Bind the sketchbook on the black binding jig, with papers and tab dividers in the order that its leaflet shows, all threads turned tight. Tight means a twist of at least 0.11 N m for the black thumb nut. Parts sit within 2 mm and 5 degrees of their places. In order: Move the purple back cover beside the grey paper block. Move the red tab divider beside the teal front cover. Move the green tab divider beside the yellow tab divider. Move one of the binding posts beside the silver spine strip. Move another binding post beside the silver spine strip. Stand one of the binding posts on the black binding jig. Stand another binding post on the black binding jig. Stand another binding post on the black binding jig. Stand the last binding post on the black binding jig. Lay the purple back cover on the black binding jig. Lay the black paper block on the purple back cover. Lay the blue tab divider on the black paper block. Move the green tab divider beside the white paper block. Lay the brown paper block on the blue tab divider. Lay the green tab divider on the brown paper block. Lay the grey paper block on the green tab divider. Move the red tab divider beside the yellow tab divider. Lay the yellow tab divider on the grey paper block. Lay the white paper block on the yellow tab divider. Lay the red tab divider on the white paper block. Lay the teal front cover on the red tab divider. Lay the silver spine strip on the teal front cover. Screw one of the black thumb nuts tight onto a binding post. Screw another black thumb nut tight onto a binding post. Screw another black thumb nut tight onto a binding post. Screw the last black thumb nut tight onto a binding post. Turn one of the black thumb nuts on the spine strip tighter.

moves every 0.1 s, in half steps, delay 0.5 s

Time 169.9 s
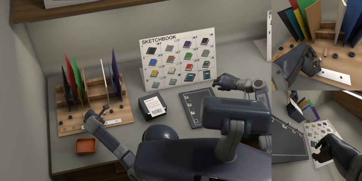C550 R595829523469583547415454525009t515530624i515564626m506544574r490540566l479539560e632807420 L438852494534588532570500428005t517468607i518439608m506457574r490460566l478461560e491828405

L496498501t499499500
L491498507
L490498511
L491500509
hold
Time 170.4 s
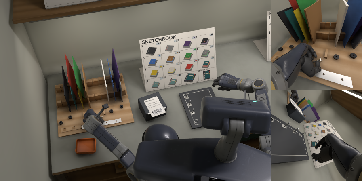C550 R595829523469583547415454525009t515530624i515564626m506544574r490540566l479539560e632807420 L438852495534588533570500428005t518468607i518439608m506457574r490460566l478461560e491828405

Lt501500500
hold
L502498498
hold
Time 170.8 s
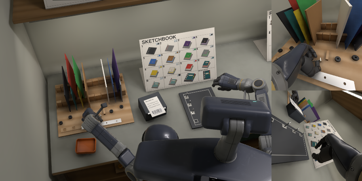C550 R595829523469583547415454525009t515530624i515564626m506544574r490540566l479539560e632807420 L435852497534588533570500428005t517467607i518439608m506457574r490460566l478461560e489827407

hold
L503498496500506500500
L501496496500512500500
L499496496502518500500
L499498496502524500500
L501498496500522500500
L500498498500516500500
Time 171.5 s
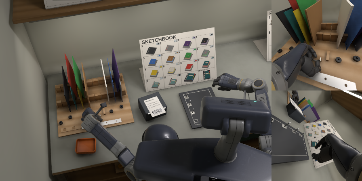C550 R595829523469583547415454525009t515530624i515564626m506544574r490540566l479539560e632807420 L436852497534588532569500428005t518467607i518439608m506457574r490460566l478461560e488827407

hold
hold
L503498496
hold
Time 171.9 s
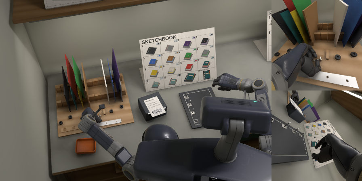C550 R595829523469583547415454525009t515530624i515564626m506544574r490540566l479539560e632807420 L435852496538588528558500418005t518467607i518439608m506457574r490460566l478461560e484825409

hold
L502500498
hold
hold
